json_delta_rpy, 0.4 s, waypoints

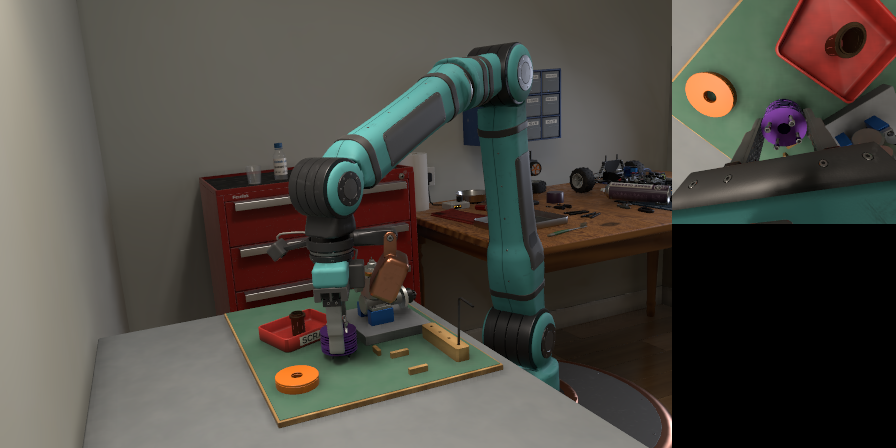R 587 312 39, 0 0 -100, -38 -93 0, 53. Camera 803 1072 372, -28 -94 -20, -95 30 -8

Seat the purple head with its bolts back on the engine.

{"arm": {"position": {"x": -25.4, "y": -21.2, "z": 84.4}, "rotation": {"roll": -0.1, "pitch": 0.1, "yaw": 6.0}, "grip": 0.41}}
